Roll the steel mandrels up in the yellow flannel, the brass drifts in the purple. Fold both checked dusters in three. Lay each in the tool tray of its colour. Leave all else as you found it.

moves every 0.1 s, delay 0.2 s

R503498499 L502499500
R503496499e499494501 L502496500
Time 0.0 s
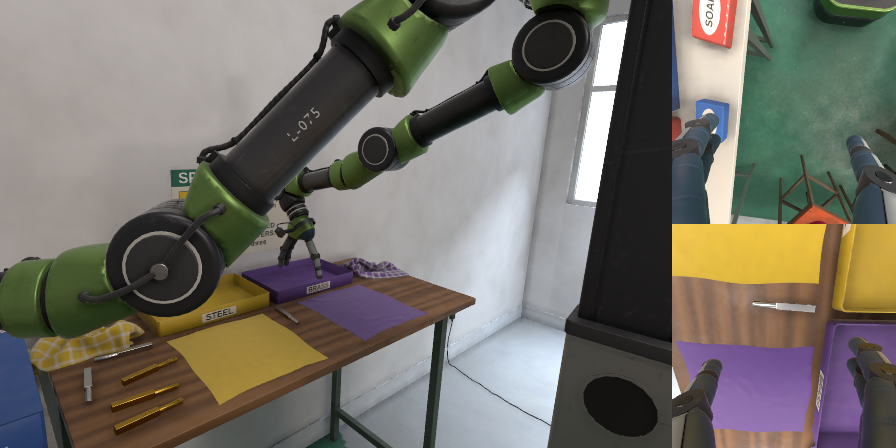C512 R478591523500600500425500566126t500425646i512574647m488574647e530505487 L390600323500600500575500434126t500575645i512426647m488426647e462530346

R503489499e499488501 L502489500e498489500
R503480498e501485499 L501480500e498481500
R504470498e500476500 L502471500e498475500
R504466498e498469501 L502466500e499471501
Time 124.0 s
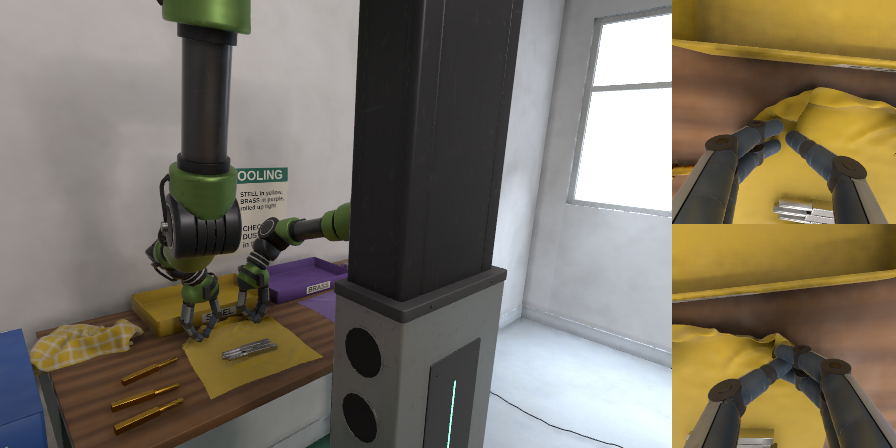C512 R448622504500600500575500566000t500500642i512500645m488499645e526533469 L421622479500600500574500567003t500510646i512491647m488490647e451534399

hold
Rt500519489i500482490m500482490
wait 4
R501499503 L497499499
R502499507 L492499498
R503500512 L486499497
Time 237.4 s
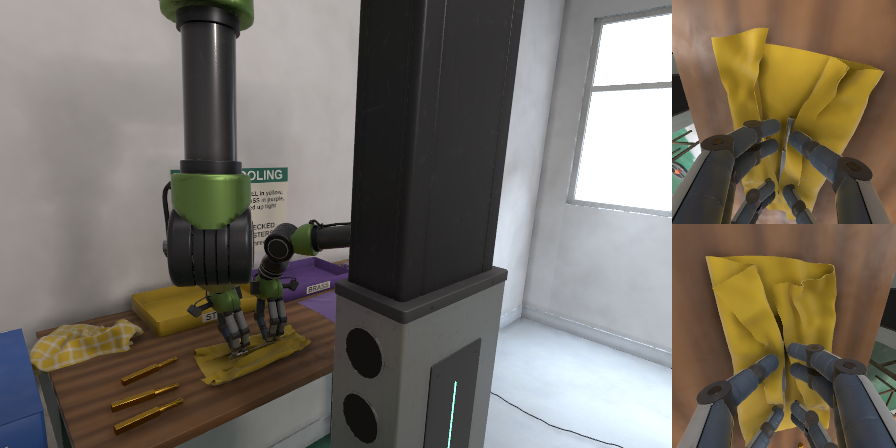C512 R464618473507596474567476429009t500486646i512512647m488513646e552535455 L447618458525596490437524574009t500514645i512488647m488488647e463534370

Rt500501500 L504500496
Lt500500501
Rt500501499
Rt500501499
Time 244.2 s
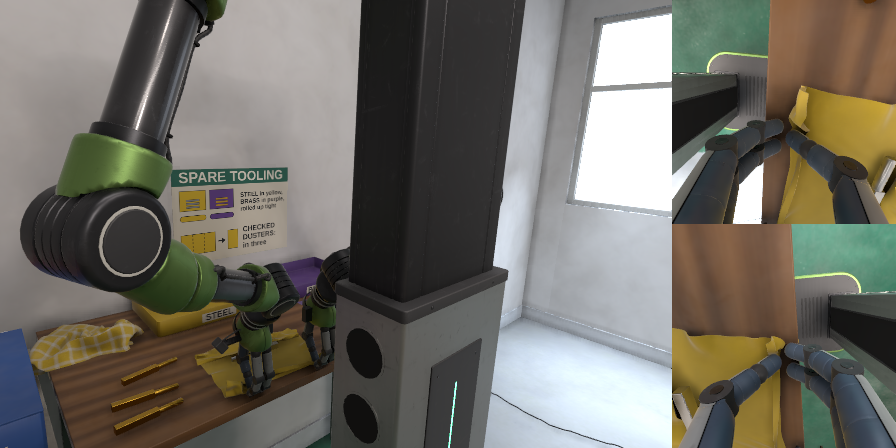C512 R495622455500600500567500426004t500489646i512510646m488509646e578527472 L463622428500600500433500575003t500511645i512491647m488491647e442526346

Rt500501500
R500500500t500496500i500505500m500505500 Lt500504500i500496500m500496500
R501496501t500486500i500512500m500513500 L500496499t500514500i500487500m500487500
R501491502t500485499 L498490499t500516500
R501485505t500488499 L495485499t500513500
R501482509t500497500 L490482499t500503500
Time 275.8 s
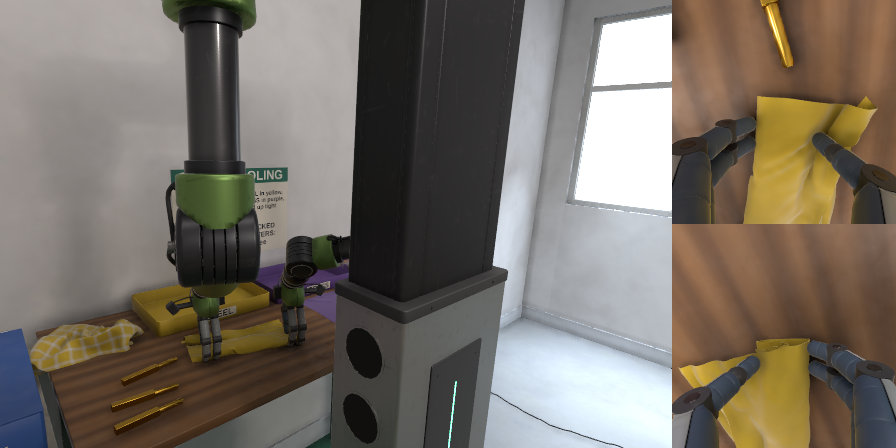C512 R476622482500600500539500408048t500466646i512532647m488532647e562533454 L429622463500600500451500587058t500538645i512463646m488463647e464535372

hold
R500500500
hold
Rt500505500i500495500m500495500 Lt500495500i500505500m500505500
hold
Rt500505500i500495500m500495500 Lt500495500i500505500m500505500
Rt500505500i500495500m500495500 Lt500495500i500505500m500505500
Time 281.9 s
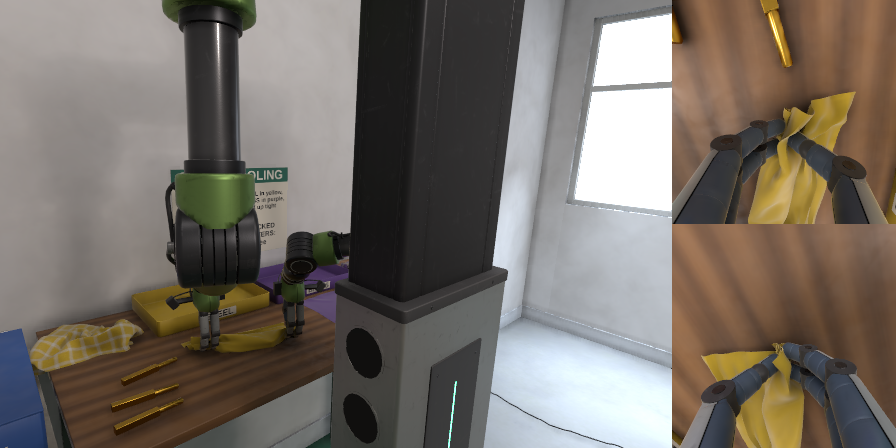C512 R476618482500600500539500408000t500490646i512506648m488506647e564533454 L429618463500600500451500587000t500510646i512493647m488493648e465534370

R502484499500497500500 L505483492500497501500
R503484499500496500500 L506484491500496500500
R503484499500494500500 L507485489500496500500
R503484499500493500500 L508486488500496500500
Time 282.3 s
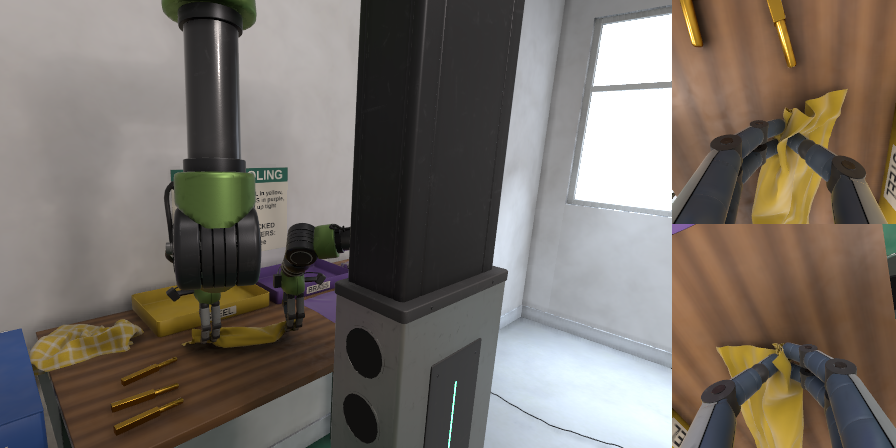C512 R476613482500600500541500409000t500490646i512506648m488506647e566532454 L431612462500600500450500587000t500509646i512493647m488493648e465534366

R503484499500493500500 L509486487500495500500
R503485499500493500500 L509486486500495500500
R504485498500493500500 L509486487500495500500
R503486498500493500500 L509487487500496500500
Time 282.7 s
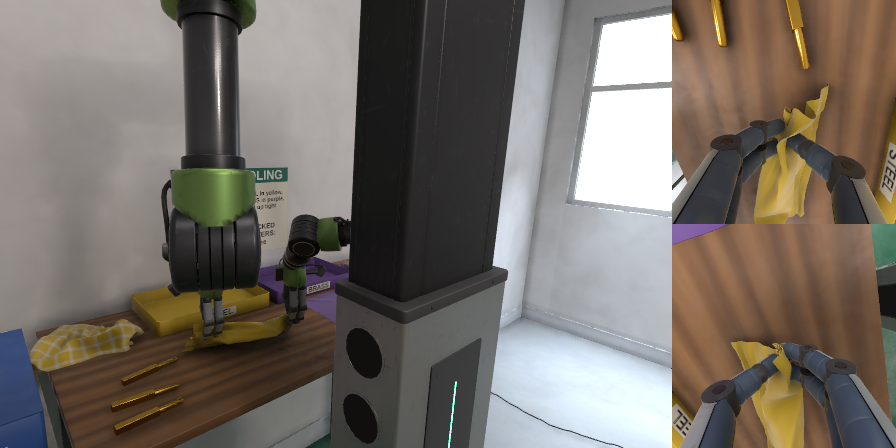C512 R477609481500600500547500412000t500490646i512506648m488506647e568532453 L433608458500600500446500584000t500509646i512493647m488493648e466533362

R503487498500493500500 L509488488500496500500
R503487497500494500500 L509488489500496500500
R504488497500494500500 L509488489500496500500
R504488497500494500500 L509488489500496500500
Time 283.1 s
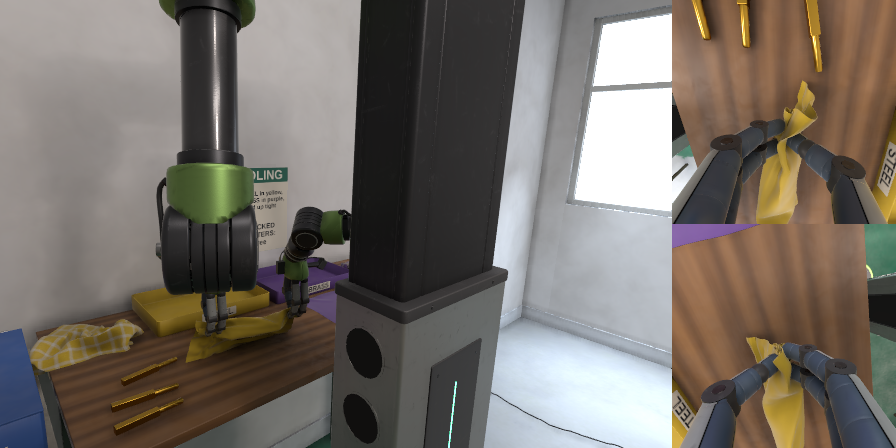C512 R478604481500600500554499416000t500490646i512506648m488506647e571531452 L436604454500600500442500581000t500509646i512493647m488493648e466531357

R504488497500494501500 L510489487500496500500
R504488497500494501500 L510489487500496500500
R504489496501494500500 L511490487500496500500
R504490496500494500500 L511490487500496500500
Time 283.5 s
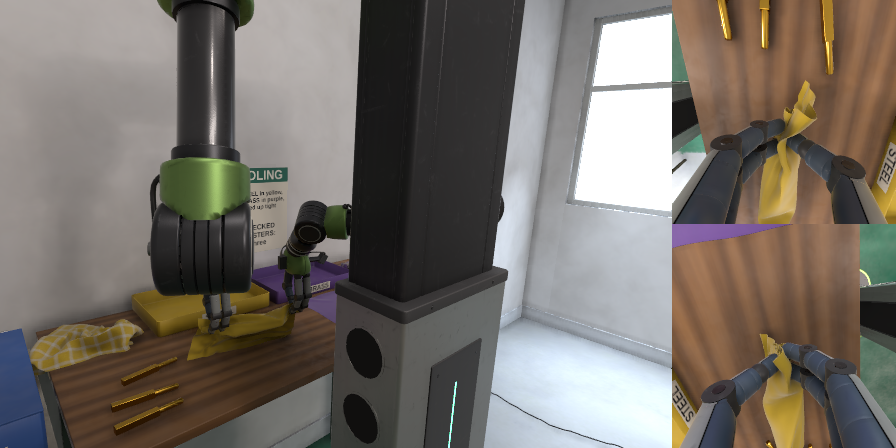C512 R479601480500600500560500420000t500490646i512506648m488506647e574530452 L438601451500600500438500579000t500509646i512493647m488493648e466530353

R504491496500495500500 L510491489500496500500
R504492497500496500500 L508492490500496500500
R503494497500497500500 L507494492
R503496498500497500500 L505495494
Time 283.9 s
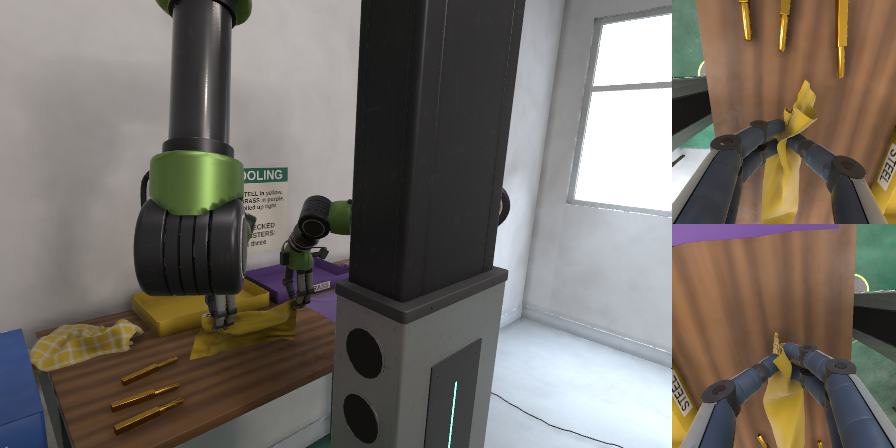C512 R480598479500600500565500424000t500490646i512506648m488506647e576529452 L442598446500600500435500576000t500509646i512493647m488493648e464528348

L503497496
R501498499
hold
hold
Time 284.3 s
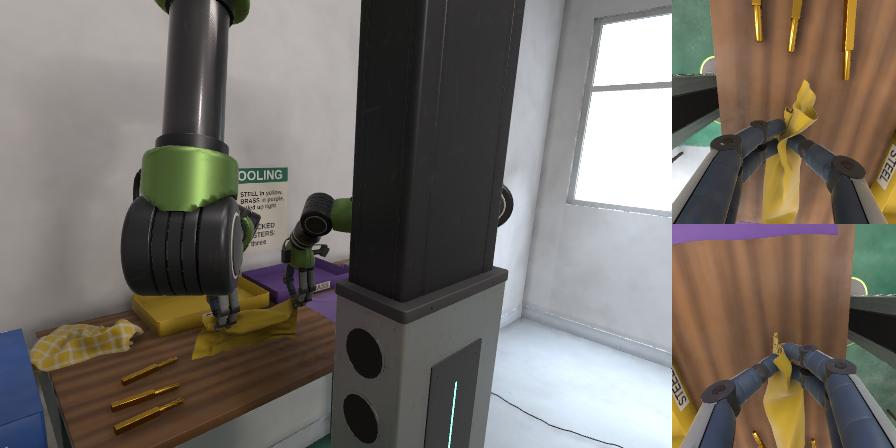C512 R481597478500600500567500425000t500490646i512506648m488506647e577529452 L443596445500600500434500575000t500509646i512493647m488493648e464528347

hold
hold
hold
hold
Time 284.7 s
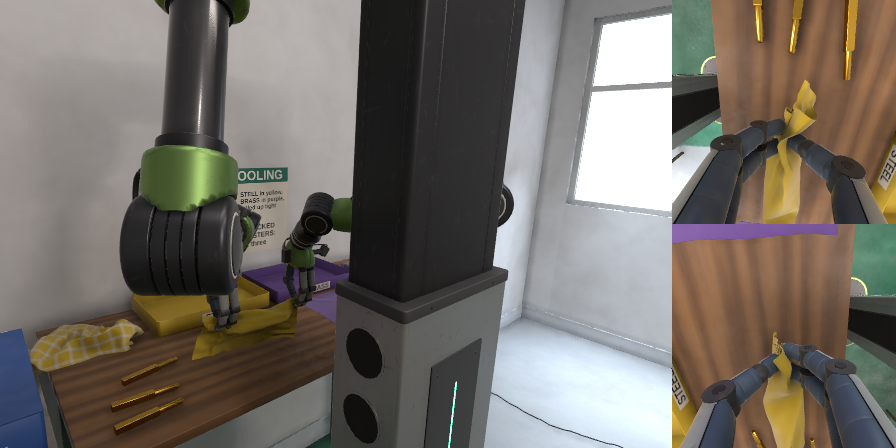C512 R481597478500600500567500426000t500490646i512506648m488506647e577529452 L443597445500600500434500575000t500509646i512493647m488493648e464528347

hold
R499503502 L499503501
R497508504 L497508503
R495515507 L494515506
R492519509 L492519509
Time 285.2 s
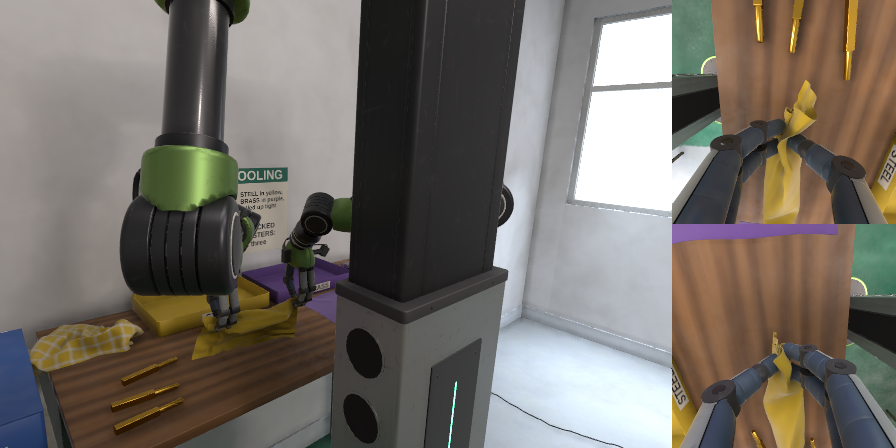C512 R480597478500600500567500426000t500490646i512506648m488506647e576529451 L443597445500600500434500575000t500509646i512493647m488493648e464528347

R490522511 L489522511
R488522513 L488521512
R488521514 L487521513
R486520515 L486520515
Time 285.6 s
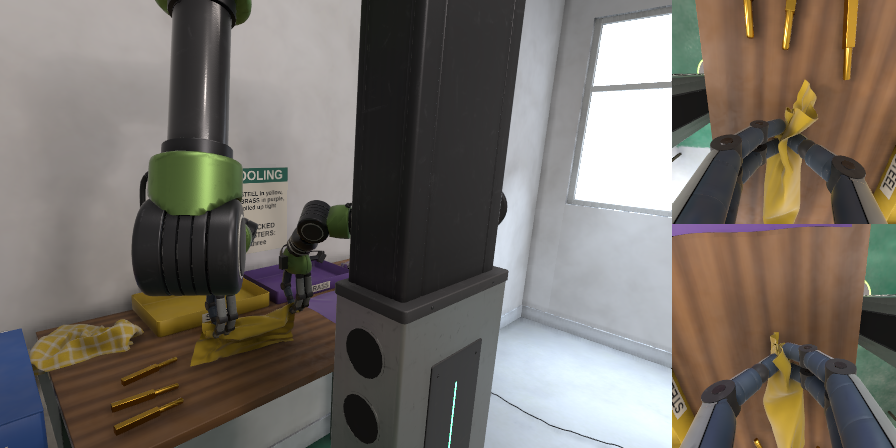C512 R478603481500600500567500426000t500490646i512506648m488506647e571531451 L441603448500600500434500575000t500509646i512493647m488493648e465530352

R486519516 L485519516
R485518517 L484518516
R485517517 L484517517
R484516518 L483516517
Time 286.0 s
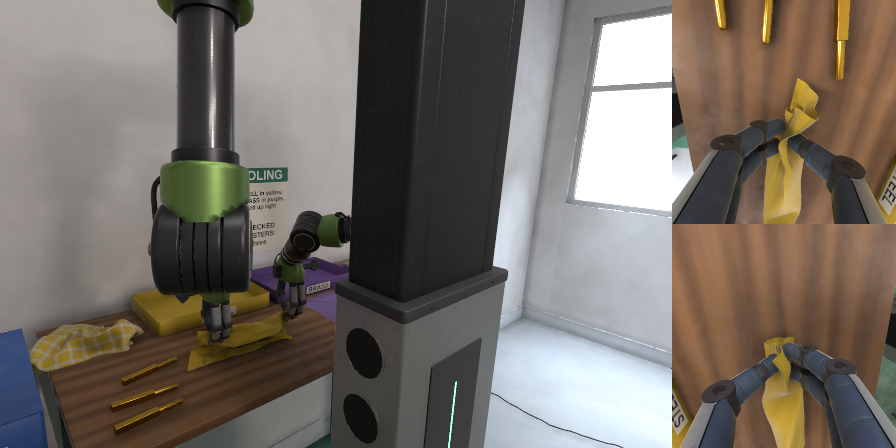C512 R473610486500600500567500426000t500490646i512506648m488506647e564533451 L436610453500600500434500575000t500509646i512493647m488493648e465532359

R483515518 L483514518
R483514518 L482514518
R483513519 L482513518
R483512519 L482512518
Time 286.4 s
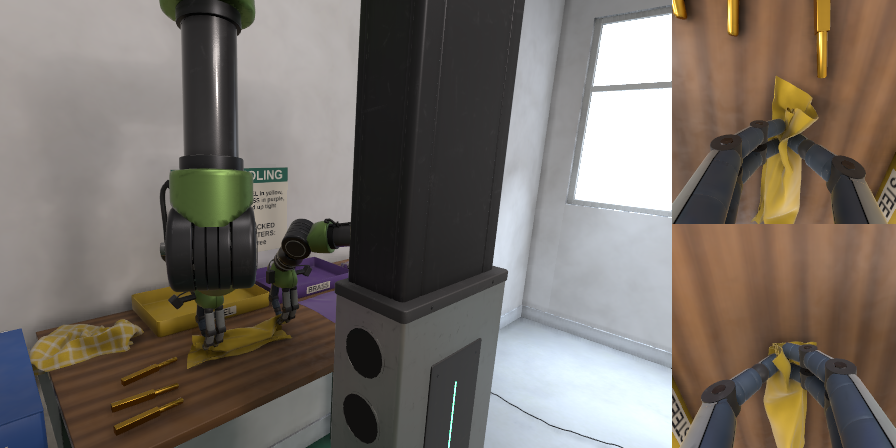C512 R468616492500600500567500426000t500490646i512506648m488506647e556534452 L431616459500600500434500575000t500509646i512493647m488493648e465534367

R485511517 L484511517
R486509515 L486509514
R489506512 L489507511
R492504509 L492505508
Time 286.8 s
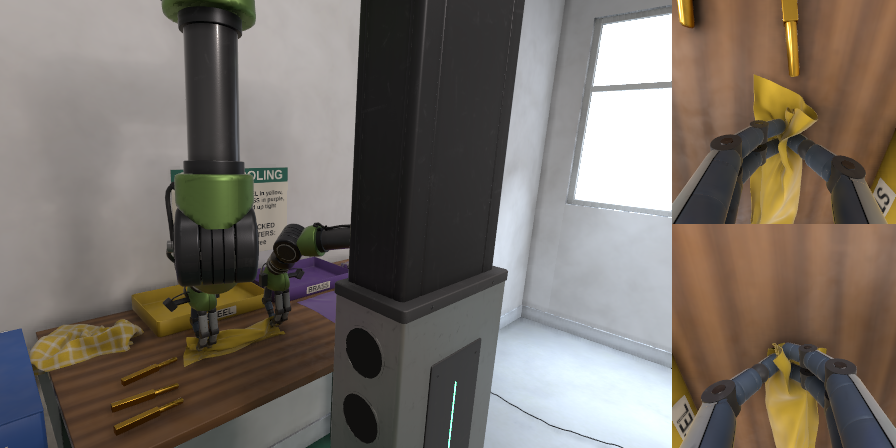C512 R463620498500600500567500426000t500490646i512506648m488506647e549535454 L425620465500600500434500575000t500509645i512493648m488493648e463535375

L496503504
hold
R500500500
L500501500
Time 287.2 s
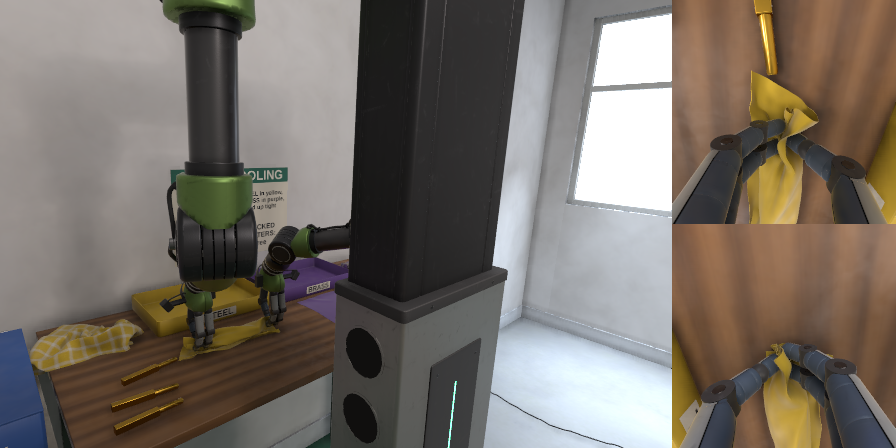C512 R460621501500600500567500426000t500490646i512506648m488506647e546535455 L423621467500600500434500575000t500509645i512493648m488493648e462535378

hold
hold
Rt500523487i500480490m500482490 Lt500477487i500519490m500520490
Rt500510494i500493495m500494495 Lt500491494i500506495m500507495
Rt500495499i500508499m500509499 Lt500506499i500492498m500493498
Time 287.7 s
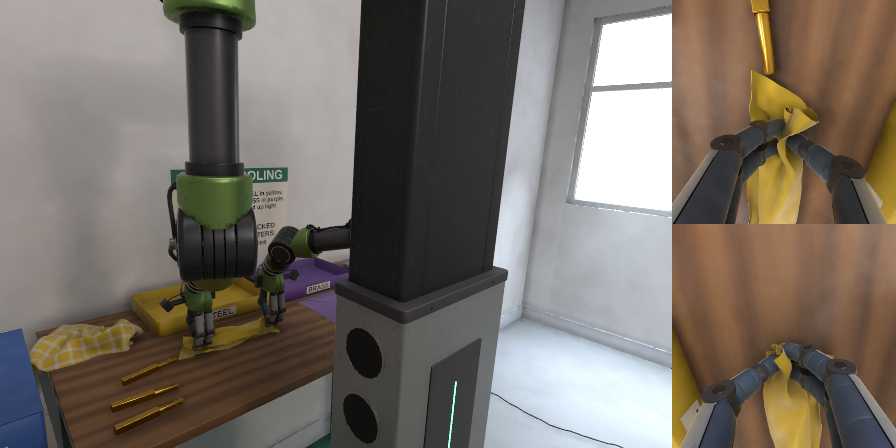C512 R460622501500600500567500426000t500490646i512506648m488506647e546535456 L423621468500600500434500575000t500509645i512493648m488493648e462535378

Rt500489500i500513499m500513500 Lt500512500i500488499m500488499
Rt500488501i500514500m500514501 Lt500513501i500488500m500487500
Ri500509500m500509500 Lt500509501i500492501m500491501
Rt500498500i500503500m500503500 Lt500503501i500497501m500496501
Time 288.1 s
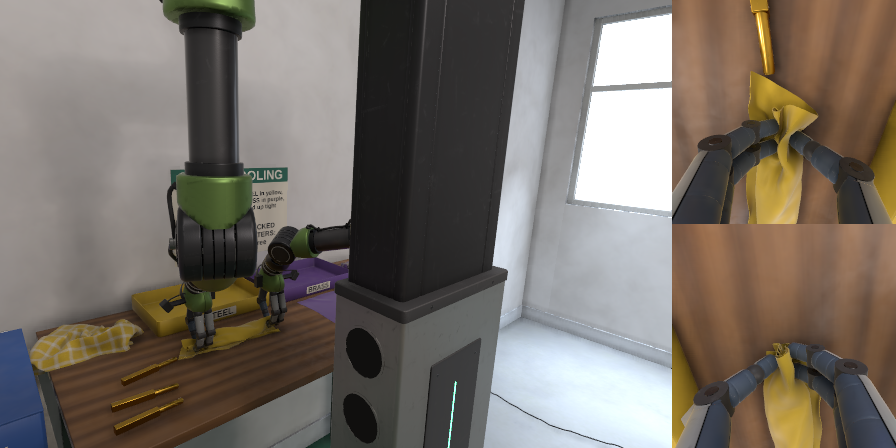C512 R460622501500600500567500426019t500481645i512517646m488517647e546535456 L422622468500600500434500575019t500519645i512482646m488483646e462535379

Lm500499500
Lt500499500i500501500
hold
hold
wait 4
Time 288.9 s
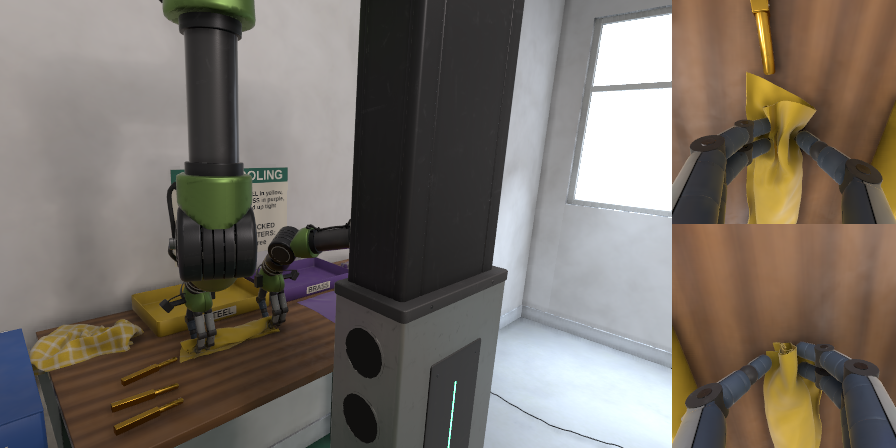C512 R460621501500600500567500426024t500479645i512520646m488520647e546535456 L423621468500600500434500575024t500521645i512480647m488480646e462535378

hold
R501492500 L501494499t500502500i500498500m500498500
R501484500 L500487499
R502475500 L500479498
R504470500 L499476497
R508470501500502500500 L498478496
R511473501500505500500 L497484493500499500500
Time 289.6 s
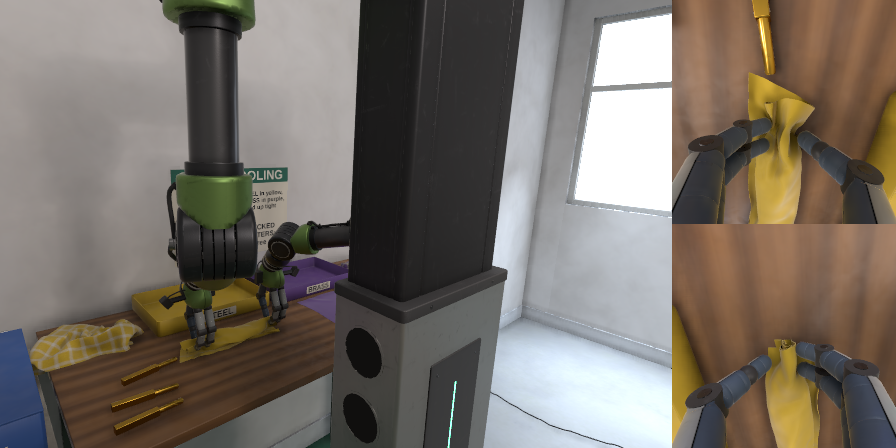C512 R460617501500600500567500426024t500479645i512520646m488520647e548535455 L422618468500600500434500575028t500523645i512478647m488478646e463535377

R515477501500510500500 L494489489500498500500
R519481500500514500500 L491493484499497500500
R523483499500517500500 L487495480500496500500
R525485499500519500500 L484496476500496500500
